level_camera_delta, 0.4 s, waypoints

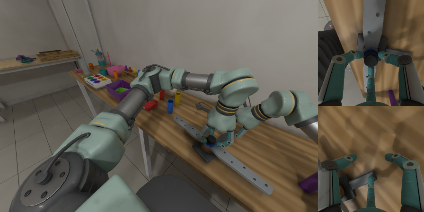R 340 404 379, -24 87 43, 79 43 -43, 76, tips 0 -46 147, 40 23 147, -40 23 146. L 214 372 275, 0 100 0, 33 0 95, 41, tips 0 28 146, 25 -14 146, -25 -14 147. Base. Camera 1311, 0 60 80, 100 0 0

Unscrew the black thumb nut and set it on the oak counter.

R500510502502499500509t500500500i500500500m493509502 L500500500500626500501t500500500i500500500m501500500 B500500500
